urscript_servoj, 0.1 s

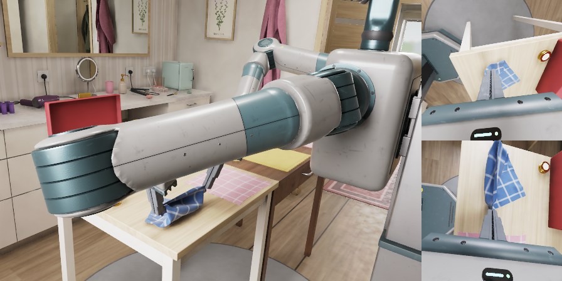R joints 100 17 -125 126 -126 44 37, 463 40 70, 17 36 -92, 99 -6 16, 2. L joints 68 70 -87 130 74 -58 -28, 465 271 72, 17 -36 -92, 99 5 16, 2. Torso joints 716. Base. Camera -111 859 534, 55 -78 -30, -80 -59 7
servoj([1.7387, 0.2925, -2.1838, 2.1945, -2.1997, 0.7660, 0.6377]) # right
rq_move(252) # right
servoj([1.1830, 1.2235, -1.5147, 2.2678, 1.2970, -1.0180, -0.4942]) # left
rq_move(251) # left
set_torso([0.716])
set_base([0.000, 0.000, 0.0000])

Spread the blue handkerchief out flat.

servoj([1.6518, 0.3275, -2.1667, 2.2395, -2.3382, 0.8132, 0.7096]) # right
rq_move(255) # right
servoj([1.1282, 1.2628, -1.5318, 2.2754, 1.2948, -0.9373, -0.5322]) # left
rq_move(255) # left
set_base([0.000, 0.000, -0.0001])
